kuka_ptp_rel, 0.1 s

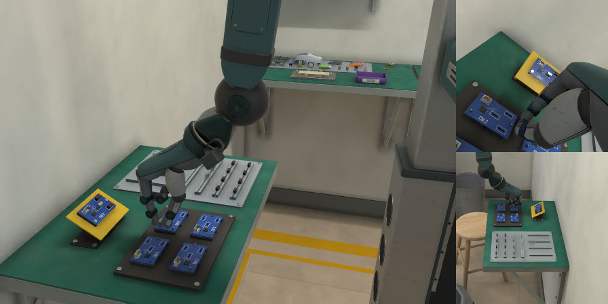R joints 87 56 118 -33 9, 106 -505 48, 10 -5 -99, -8 -100 4, 0, tips 15 36 124, 16 54 126, 6 44 72. Torso joints 755. Base. Camera 647 -257 427, -88 -22 -41, -25 97 0

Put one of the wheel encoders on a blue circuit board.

PTP_REL {A1 0.06, A2 -0.01, A3 0.01, A4 0.00, A5 -0.02}
SET_base({forward 8.8, left 0.0, turn_left 0.00})
